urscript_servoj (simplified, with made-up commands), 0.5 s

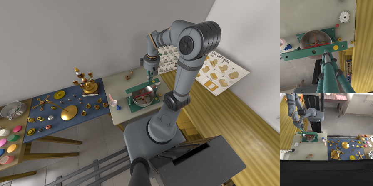R joints 55 -61 3 121 -18 66 -44, 413 -100 268, 0 0 -100, 54 -84 0, 7. Torso joints 802. Base. Head -22 58. Camera 4 143 822, 49 -20 -85, -37 -93 0
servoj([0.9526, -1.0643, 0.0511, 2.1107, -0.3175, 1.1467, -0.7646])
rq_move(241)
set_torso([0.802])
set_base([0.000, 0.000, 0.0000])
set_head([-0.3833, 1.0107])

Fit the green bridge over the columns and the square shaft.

servoj([1.0053, -1.0914, 0.0474, 2.2359, -0.2069, 0.9821, -0.7679])
rq_move(255)
set_head([-0.3812, 1.0080])
